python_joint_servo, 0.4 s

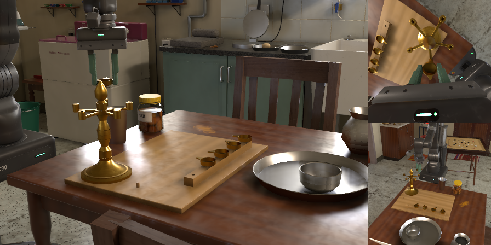R joints -9 22 86 0 72 61, 507 6 977, 0 -1 -100, -79 -62 0, 37. Torso joints 357. Base. Camera 1293 -809 1181, -55 79 -27, 83 56 -2
arm.servo_j([-0.162, 0.377, 1.498, -0.007, 1.263, 1.067])
arm.gripper.move(0.037)
torso.move(0.357)
base.move(0.000, 0.000, 0.000)

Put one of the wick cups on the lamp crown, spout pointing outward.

arm.servo_j([-0.163, 0.379, 1.532, -0.007, 1.230, 1.072])
arm.gripper.move(0.027)
